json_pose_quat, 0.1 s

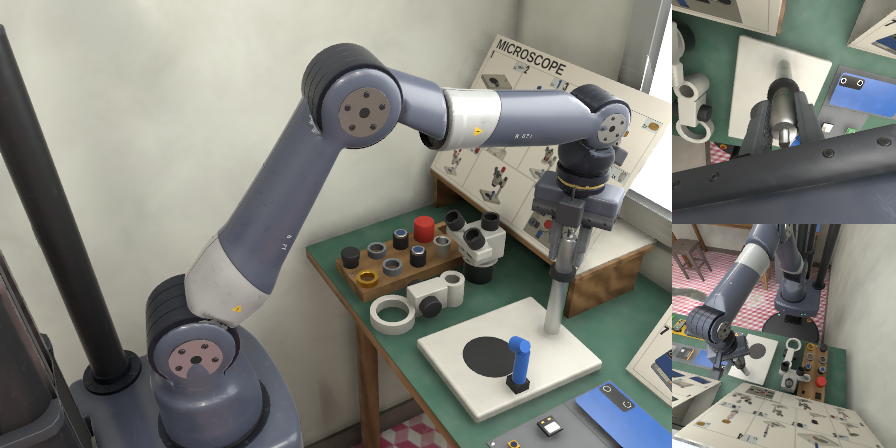R 607 -109 186, -1 0 -100, 49 -87 0, 25. Base. Camera -2 -611 766, 34 75 -57, 89 -45 -6
{"arm": {"position": [0.607, -0.109, 0.186], "rotation": [0.001, 0.967, 0.253, -0.003], "gripper": 0.025}, "base": [0.000, 0.000, 0.000]}

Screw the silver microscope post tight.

{"arm": {"position": [0.607, -0.108, 0.187], "rotation": [0.003, 0.984, 0.181, 0.002], "gripper": 0.000}}
